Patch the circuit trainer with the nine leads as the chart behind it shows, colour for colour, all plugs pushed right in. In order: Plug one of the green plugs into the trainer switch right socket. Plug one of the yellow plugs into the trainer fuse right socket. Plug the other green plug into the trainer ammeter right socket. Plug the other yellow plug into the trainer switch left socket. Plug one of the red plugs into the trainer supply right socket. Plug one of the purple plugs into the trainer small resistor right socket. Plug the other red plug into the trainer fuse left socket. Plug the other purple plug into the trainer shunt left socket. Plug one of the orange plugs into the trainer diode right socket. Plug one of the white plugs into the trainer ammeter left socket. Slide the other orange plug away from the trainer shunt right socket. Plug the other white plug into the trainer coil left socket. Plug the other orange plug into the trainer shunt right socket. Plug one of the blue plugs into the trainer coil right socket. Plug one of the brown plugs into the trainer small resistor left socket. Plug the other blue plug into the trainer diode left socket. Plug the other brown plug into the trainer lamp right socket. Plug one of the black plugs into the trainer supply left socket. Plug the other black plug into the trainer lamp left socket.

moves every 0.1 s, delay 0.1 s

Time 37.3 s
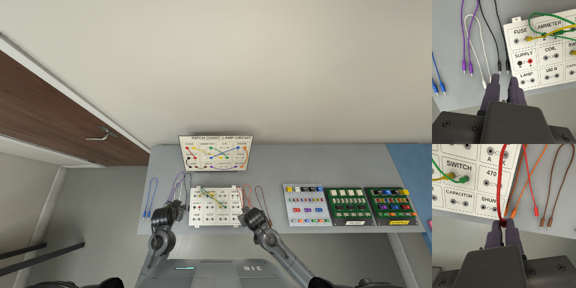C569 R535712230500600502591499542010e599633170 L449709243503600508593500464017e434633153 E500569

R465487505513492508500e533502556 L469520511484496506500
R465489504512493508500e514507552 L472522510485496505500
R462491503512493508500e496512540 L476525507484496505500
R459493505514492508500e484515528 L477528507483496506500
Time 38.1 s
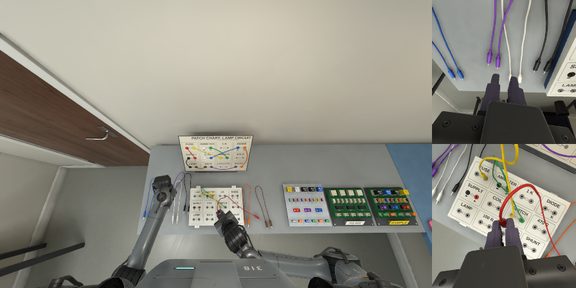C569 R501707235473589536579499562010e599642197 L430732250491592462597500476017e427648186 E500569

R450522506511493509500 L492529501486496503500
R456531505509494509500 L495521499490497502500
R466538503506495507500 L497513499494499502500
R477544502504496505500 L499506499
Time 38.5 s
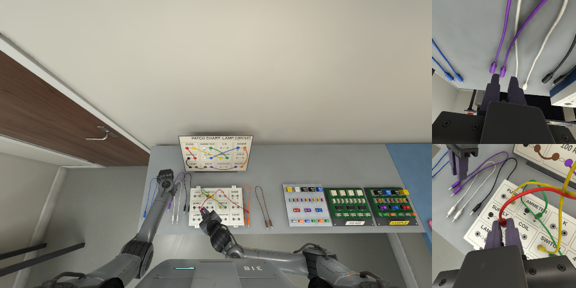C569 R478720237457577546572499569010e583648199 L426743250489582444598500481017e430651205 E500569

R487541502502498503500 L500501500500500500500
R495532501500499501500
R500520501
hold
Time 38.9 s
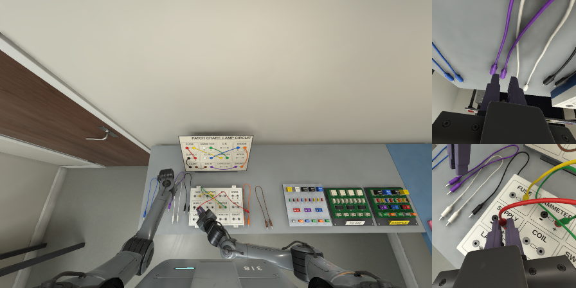C569 R474733238453575547570499571010e576649200 L426744250489582444598500481017e430651206 E500569

R501502500
hold
hold
hold
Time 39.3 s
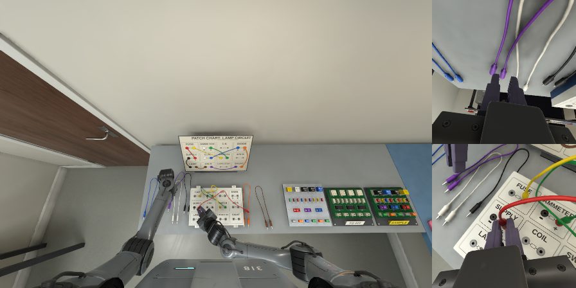C569 R475734238454575547571499571010e576650200 L426744250489582444598500481017e430651205 E500569

hold
hold
hold
R499502500 L499502495496500501500
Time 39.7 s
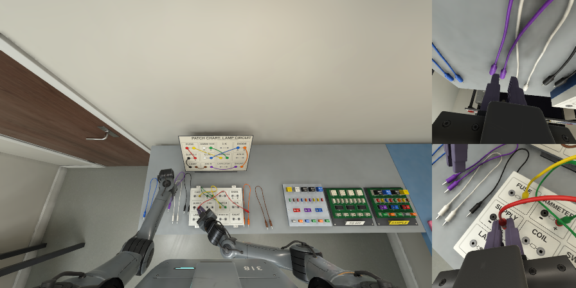C569 R475734238454575547571499571010e576650200 L426744250489582444598500481017e430651205 E500569

R499504500 L498504490493499501500
R499503500 L499503493495499501500
R500502500 L500501497
L500500499e501500505
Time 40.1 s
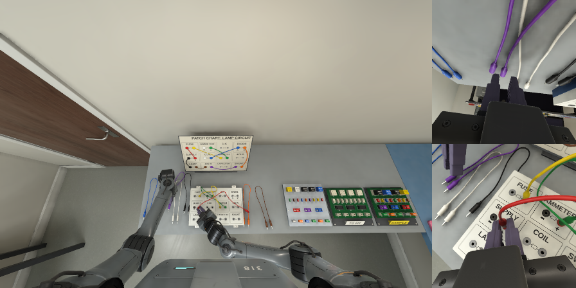C569 R474736238453575547570499571010e575650200 L426745247488578438598500482017e430651208 E500569

R500502500e500500504 L498502493495500501500
R500504500 L498504486490500502500
R501507500 L497508483488500502500
R501510498 L498512485490500501500
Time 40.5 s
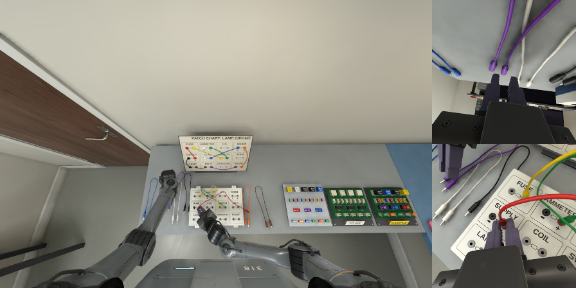C569 R474737238454575547571499571010e574650201 L425747242487569429598500482017e432651214 E500569

R502514498 L499512492495499501500
R503514497 L499511496498499501500
R503512496 L499508498
L498504498
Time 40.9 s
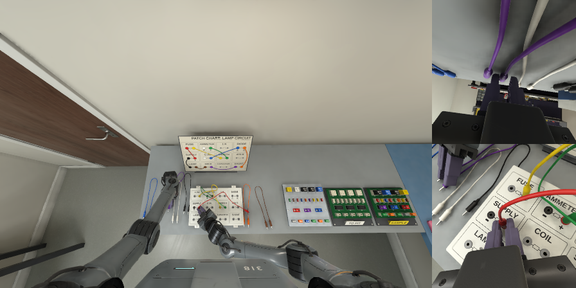C569 R474740238452574548571500571010e573650200 L425751240487565425598500483017e434650220 E500569

R502507497
R501504498
R501503499
hold
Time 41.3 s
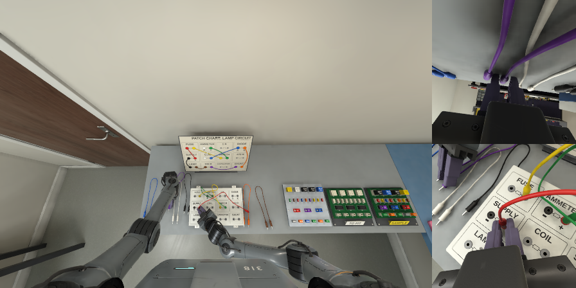C569 R474740238453574548571499571010e573650200 L424751240487565425598500483017e434650221 E500569

hold
R501503499499500499510 L499501499500501500483
R501503499499500499507
hold
L500501499501500500500
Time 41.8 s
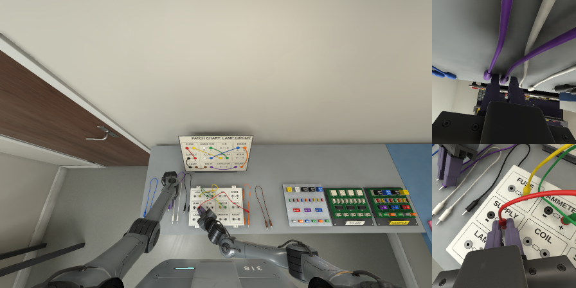C569 R474740238453574547571499571011e573650200 L424751240486565425598500482017e434650221 E500569

hold
hold
hold
R500500499
hold
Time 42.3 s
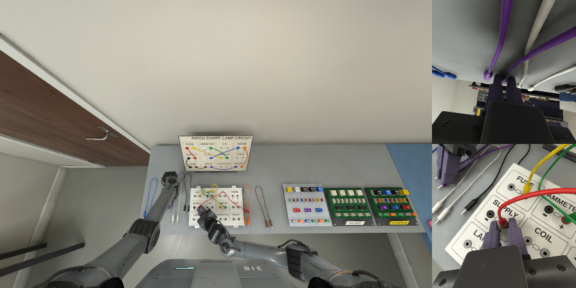C569 R474741238454575547571499571017e573650200 L424751240486565426598500482010e434650221 E500569

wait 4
R501500499
hold
hold
hold
R505491494 L500492500504500499500
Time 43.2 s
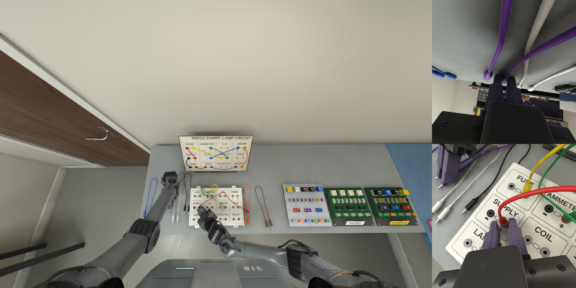C569 R475741238454575547571499571017e573650200 L424751240486565426598500482010e434650221 E500569

R512480489 L500482500509500499500
R518470485498499498500 L503475498513500498500
R521462487496498496500e535491499 L506471500516500497500
R526458490494497494500e537489502 L509467501518501496500
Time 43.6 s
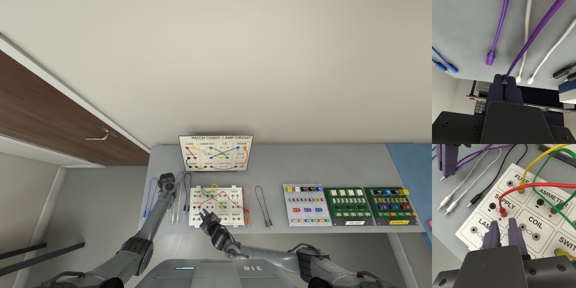C569 R482728232455578544569500572017e585647198 L426741240488579439598500482010e428650200 E500569

R531459492493497492500e536487502 L511464499518501496500
R536462494492497491500e535485503 L515460497518500497500
R540466496491496490500e535483505 L519457496518500497500
R546473500491496489500e537480506 L522459495518501496500
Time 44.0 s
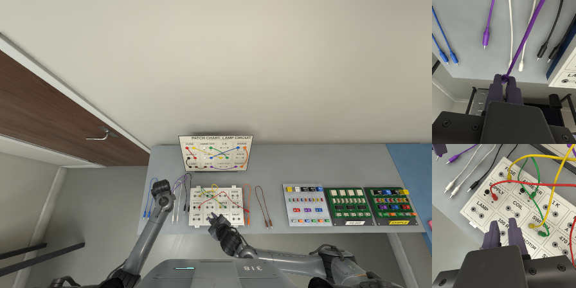C569 R495713229462587533566500575017e597643199 L431727240492591460598501481010e424647183 E500569

R549481502491496489500 L523463494518501496500
R547491504491496489500 L523470494516500497500
R543499504492496490500 L521477494515500497500
R541505505493496490500 L521480495514500497500
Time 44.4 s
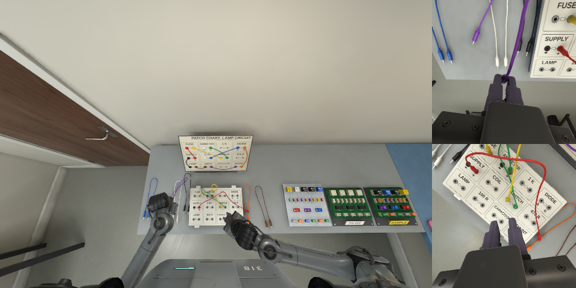C569 R515706230476595519561500579017e612633200 L440712237497599485598500481010e420639166 E500569

R541514505493496490500 L524481493514500497500
R540521506492496489500 L525481493516501497500
R539530504492496488500 L530482490517501497500
R537539504492496488500 L535484489518501496500e504474471
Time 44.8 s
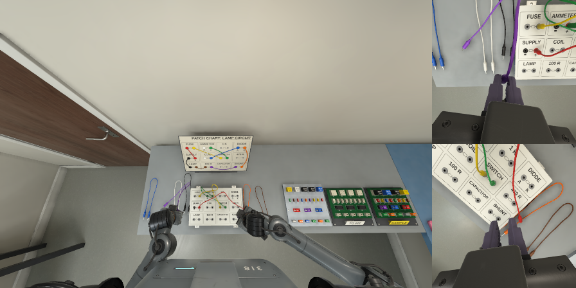C569 R533713233490599507557500582017e613631189 L451704234501600508598500480010e419631154 E500569

R529544505493496489500 L538488489518501496500
R522543502494496490500 L542493487518501496500e502478479
R514535501495497493500 L543501486519501496500e489487492
R507525501497499495500 L544509486519501496500e494493496
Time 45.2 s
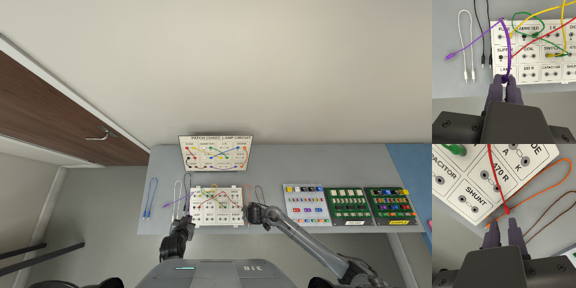C569 R545731234506600497552500586017e607636191 L468699228507594534598501479010e420620143 E500569

R503513500 L544519486517502496500
L541528487515502496500
R501500500500499500500 L534537491513502496500
L526543494510502497500
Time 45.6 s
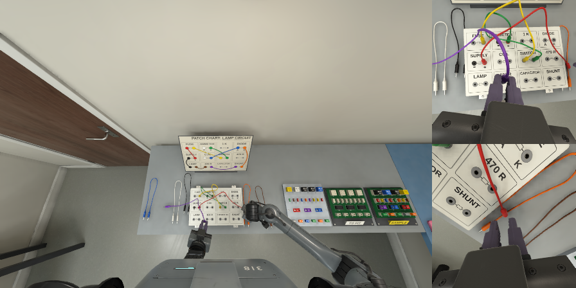C569 R547736234509599495551500586017e604638194 L486709222513582556597501477010e422620142 E500569

L517547498507502498500
L510546501505501498500
L504538501
L501526500501501500500
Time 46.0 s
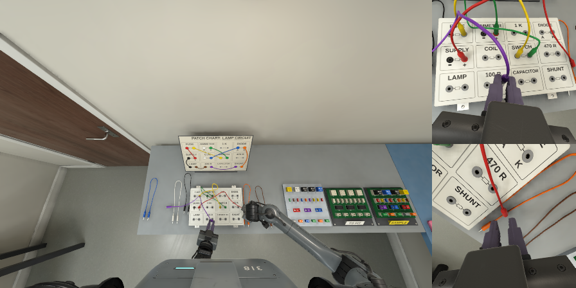C569 R546736234509599495551500586017e605638194 L493729221517575564597500475010e429629149 E500569

L500514500
hold
hold
hold
R502508500501499502500 L499502499
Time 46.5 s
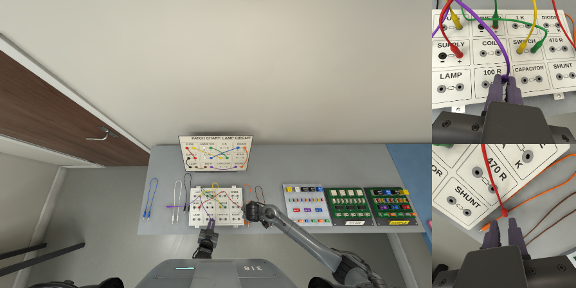C569 R546736234509599495551500586017e605638194 L494734222517575564597500474010e432632152 E500569

R503517499501498503500 L499504499
R504522499502498503500 L500505499
R503523498502498503500 L500506499
R503519499 L500509499
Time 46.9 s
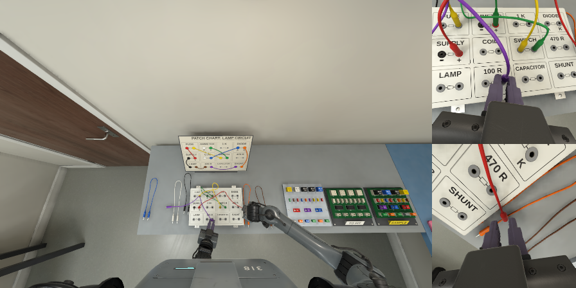C569 R547742233506600497549500587017e607637197 L493736221517575564597500474010e432632153 E500569

R501514500 L499512497
R500507500 L499514496
L498514495
R501500499 L498514495
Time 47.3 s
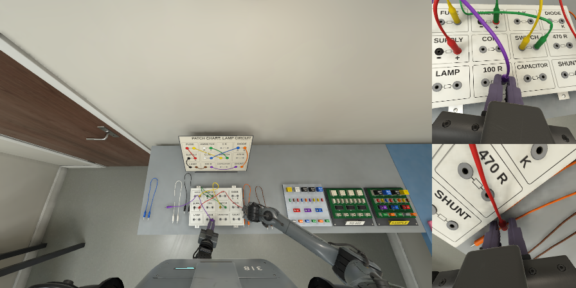C569 R548749233504600498548500588017e606638199 L493739221517573566597500475010e434634154 E500569

hold
L499507496496500501500
R500500499500500500483 L499504497496500501510
L499503498497500501507
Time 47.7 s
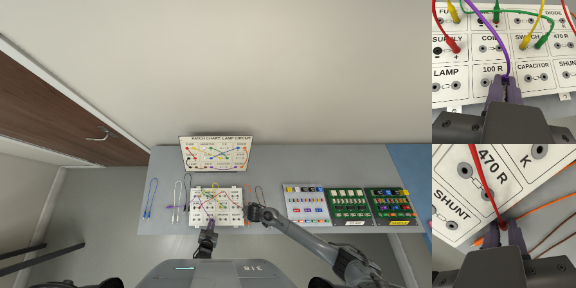C569 R548749233504600498548500588017e606638199 L493740221517573566597500475010e434634155 E500569

hold
hold
hold
hold
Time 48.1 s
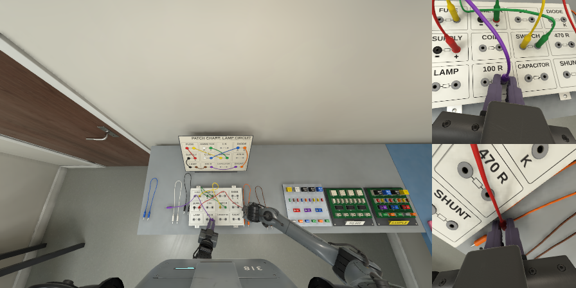C569 R548749233504600498548500588010e606638199 L493740221517574565597500475017e434634155 E500569

hold
hold
hold
R499488500501502502500 L498491492
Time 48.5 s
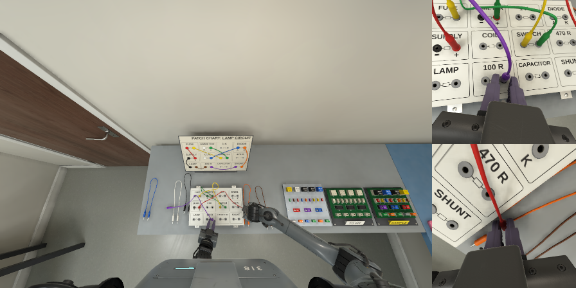C569 R548749233504600498548500588010e606638199 L493740221517575564597500475017e434634155 E500569

R496476501503505505500 L496480485499500500500
R492465501505507508500 L492472481494500502500
R487458504507509511500 L486467483489499503500
R482455506508511512500 L482465487485499503500
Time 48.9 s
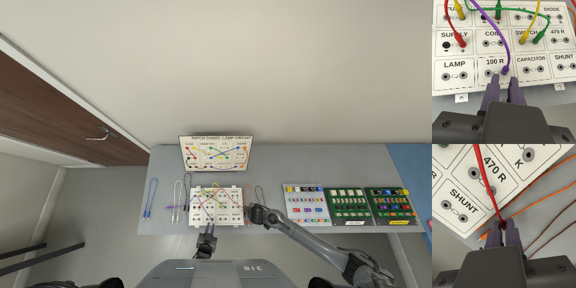C569 R546739234497600502554500584010e611634195 L491733216516577561597500475017e430629149 E500569

R477456506509511511500e518483492 L478467491483499504500
R473458507509511511500 L473470496483499505500
R470460508510511511500 L469472500483498505500e485491496
R466463509511511511500 L465475502482498504500e477500506
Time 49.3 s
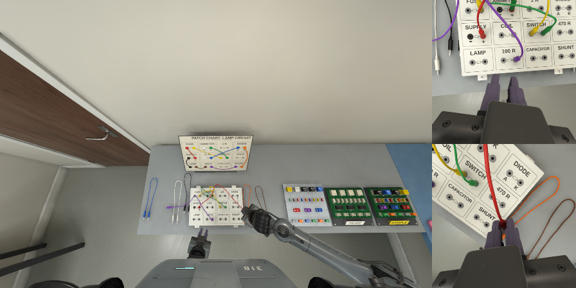C569 R537720236482597516567500574010e619626191 L481718211510591541597500476017e422619142 E500569

R461466510511511510500 L460479505482497504500e479504510
R457470511511511509500 L456483509482497504500e486506510
R455474511511511508500 L454487511482497504500
R453480512511510508500 L451492514483496504500
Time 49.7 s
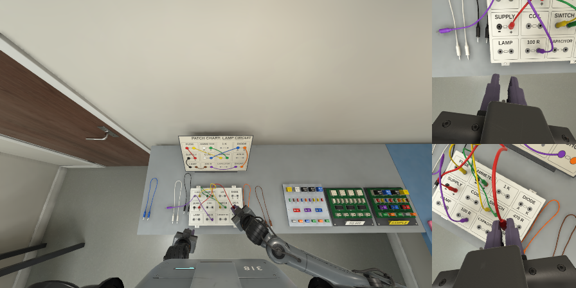C569 R520704240472589535578500562010e614630186 L464708213504599515598499480017e413620145 E500569

R451486512511510507500 L450496516483496504500
R449494512511510506500 L449501517483496503500
R449500511510509505500 L450506517484495502500
R451508511509508505500 L454513516485494502500
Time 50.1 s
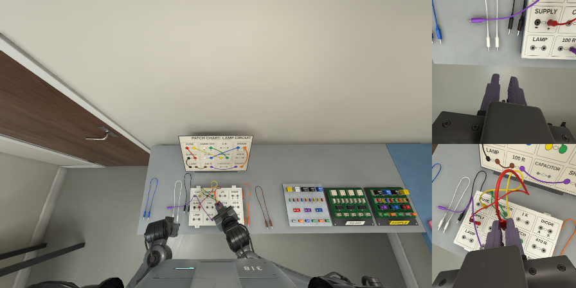C569 R499698246469579553587500550010e591641179 L443705220498599489599500485017e417625148 E500569

R452515512509507504500 L455519517485494502500
R456524512508506503500 L460525515486494502500
R462531510506505503500 L468529512488494501500
R470538508504504503500e462505514 L479526508491495500500
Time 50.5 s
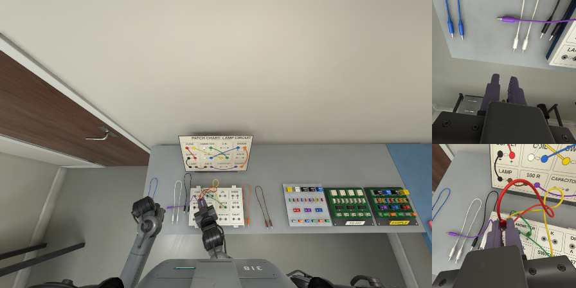C569 R478704251472569567592499540010e567647179 L423713227498594467600500494017e424637162 E500569

R477543507503503502500 L489520504494496500500
R485546506502502501500 L495511501497498501500
R491545504501501501500
R497536501
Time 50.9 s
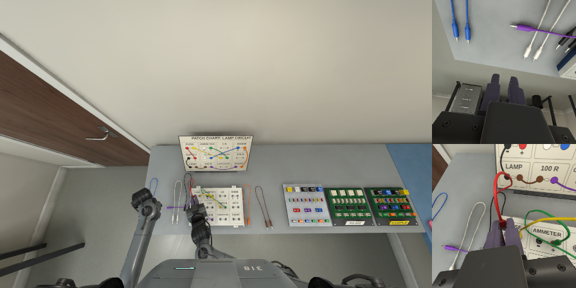C569 R467722255473564572594500535010e551648185 L417722229500590457600500501017e427643171 E500569

R500525500500500500500
R501513499
R500504499
hold
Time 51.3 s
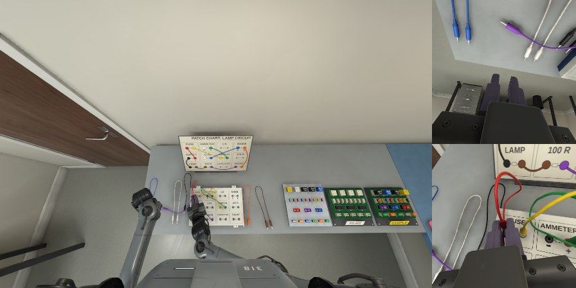C569 R466734255473563573594500534010e544648189 L417722229500591458600500500017e426643171 E500569

hold
hold
hold
hold
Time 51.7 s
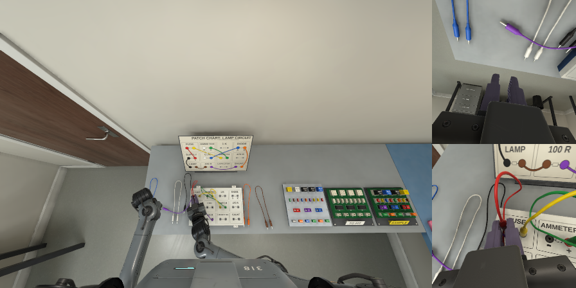C569 R466734255473563573594500534010e544648189 L417722229500591458600500500017e426643171 E500569

hold
hold
hold
hold
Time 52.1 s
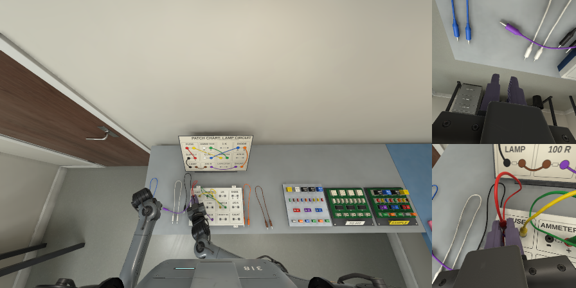C569 R466734255473563573594500534010e544648189 L417722229500591458600500500017e426643171 E500569

hold
R501503500
R500505500
R496503499500498500500
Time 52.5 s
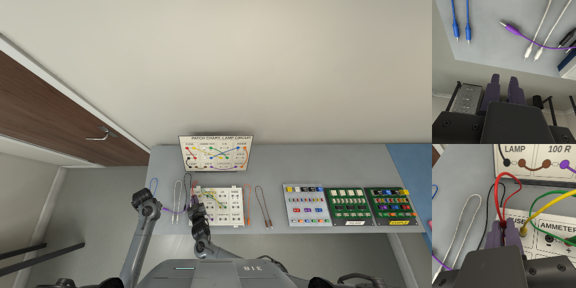C569 R466734255473563573594500534010e543648189 L417722229500591458600500500017e426643171 E500569

R492501498500496500500
R490500498500495500500
R489500498500495500500
R488500498500495500500
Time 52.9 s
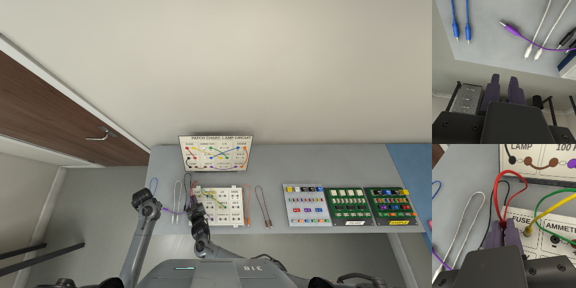C569 R463735254470563572592500539010e543648190 L417722229500591458600500500017e426643171 E500569

R488500497500495500500
R489500497500496500500
R492500498500497500500
R499499500500499500500
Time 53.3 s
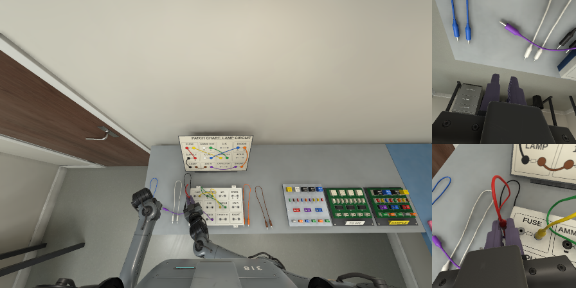C569 R458735253465563569589500545010e542648191 L417722229500591458600500500017e426643171 E500569

R507499502500503500500
R512500502500505500500
R511499502500505500500
R513499502500505500500
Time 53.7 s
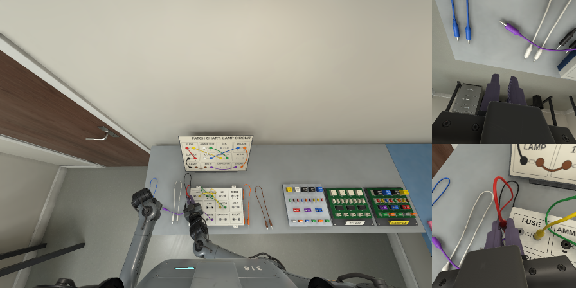C569 R460735254467563570590500543010e542648190 L417722229500591458600500500017e426643171 E500569

R513500501500505500500
R512500501500505500500
R509498501500504500500e503501500
R506499500
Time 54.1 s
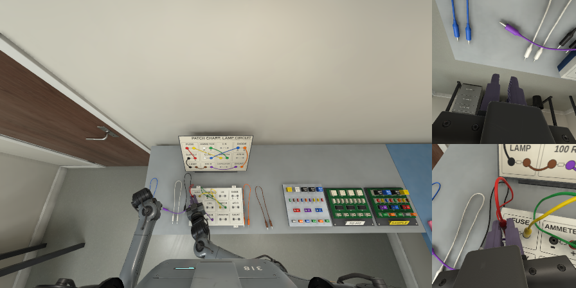C569 R464734255472563572593500536010e543648189 L417722229500591458600500500017e426643171 E500569

hold
R501500499
hold
R500499499
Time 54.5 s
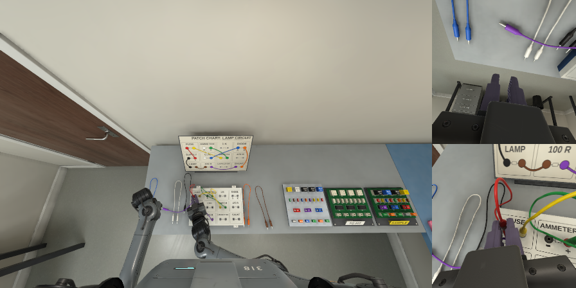C569 R466734255473563573594500535010e544648189 L417722229500591458600500500017e426643171 E500569

R501491499
R501482500
R500477502
R499476504
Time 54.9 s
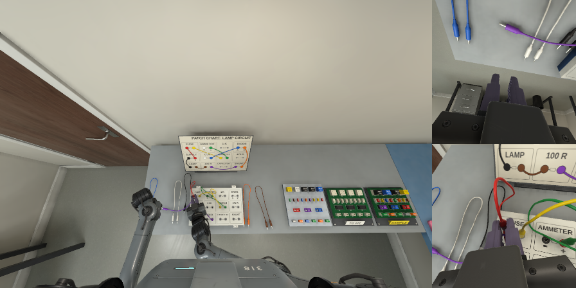C569 R466727255473564572594500535010e548648187 L417722229500591458600500500017e426643171 E500569

R499480507
R500486508
R500493506
hold
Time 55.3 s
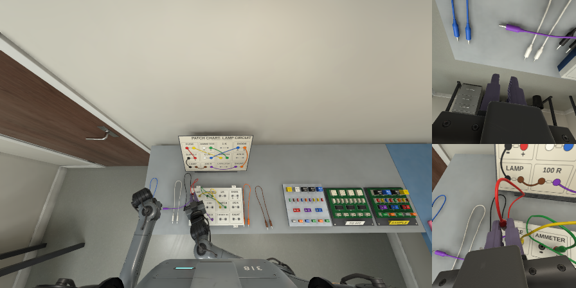C569 R466721258473563573594500535010e550648186 L417722229500591458600500500017e426643171 E500569

hold
hold
hold
hold
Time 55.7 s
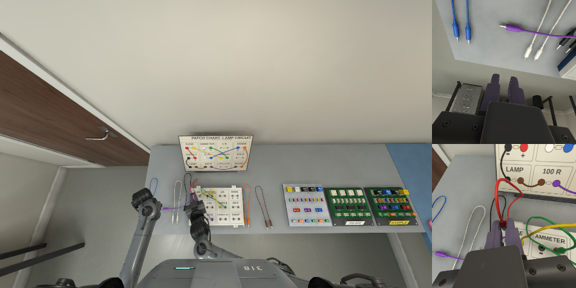C569 R466721258473563573594500535010e550648187 L417722229500591458600500500017e426643171 E500569

R493501500500498500500
R487504500500497500500
R487508501500497500500
R491512500500497500500
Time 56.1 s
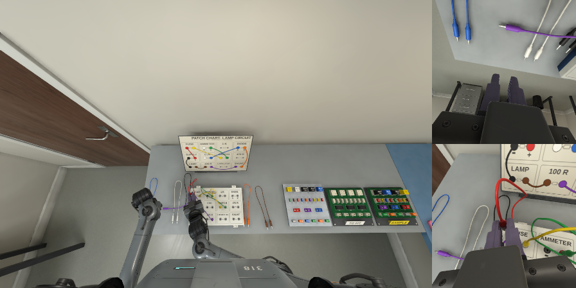C569 R462722258471563572593500537010e548648188 L417722229500591458600500500017e426643171 E500569

R496516500
R500518500
R500519500
R501518500
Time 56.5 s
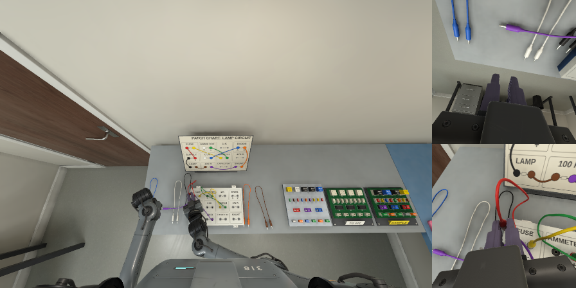C569 R461729258470563571592500539010e544648190 L417722229500591458600500500017e426643171 E500569

R503513498500501500500
R505507496500502500500
R507503494500502500500
R509500494500503500500
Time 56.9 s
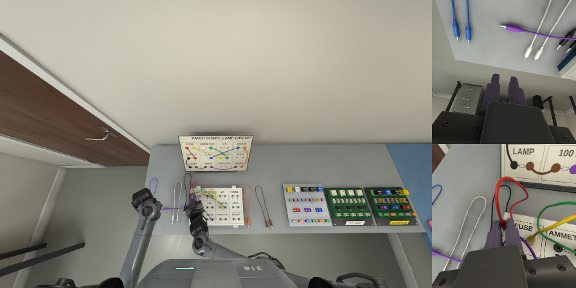C569 R462734257471563572593500537010e541648191 L417722229500591458600500500017e426643171 E500569

R509499494
R507499495500502500500
R505499497
R502499498
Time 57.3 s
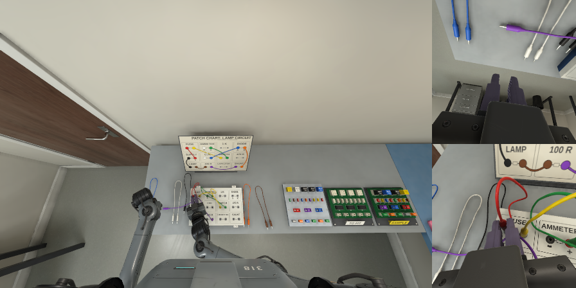C569 R465734255473563573594500535010e543648188 L417722229500591458600500500017e426643171 E500569

hold
hold
R500501499500499500500
R500502499500498500500
R501502499500497500500e506502505
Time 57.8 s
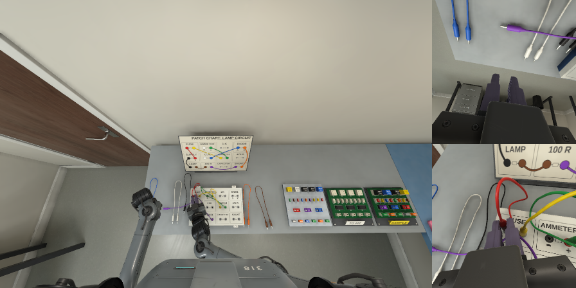C569 R466734255473563573594500535010e544648188 L417722229500591458600500500017e426643171 E500569

R501502499500497500500e507502505
R500502500500498500500
R499503500
R500504500500499500500
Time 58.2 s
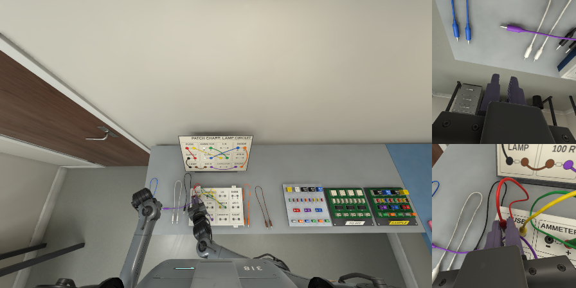C569 R466735255470563571592500539010e546648190 L417722229500591458600500500017e426643171 E500569

R501506499
R501509498
R501513497
R501515495
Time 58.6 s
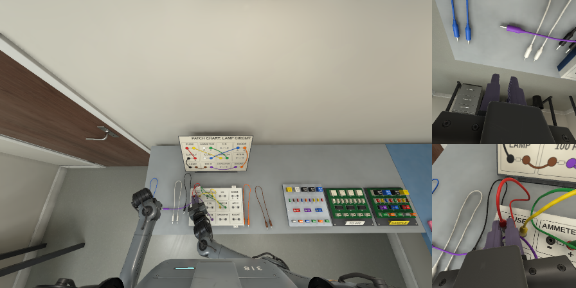C569 R466737255469563571592500540010e545649191 L417722229500591458600500500017e426643171 E500569

R502516494
R502515494
R502512494
R501507496
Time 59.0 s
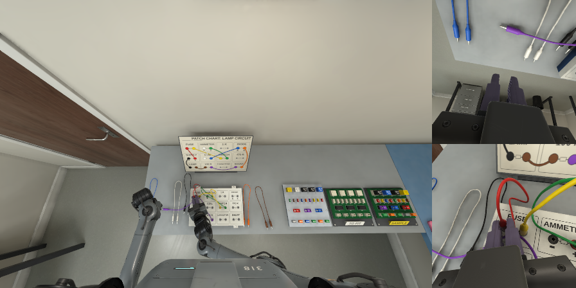C569 R466740255469562572592500540010e542648191 L417723230500591458600500500017e426643171 E500569

R501504497498500499510
R501503497498500499507
hold
R501503497499501500500
